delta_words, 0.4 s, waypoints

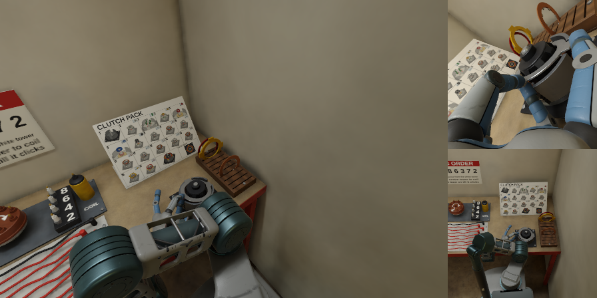R -159 621 450, 25 6 97, -6 100 -5, 0, tips 0 -7 156, 97 0 156, 0 7 156, -98 0 156. Base. Camera 1564, 0 64 77, 100 0 0

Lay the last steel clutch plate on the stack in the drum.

R right 1 down 6 tipnear 3 tipleft 4t500530477i500500500m500454451r500500500 B500500500
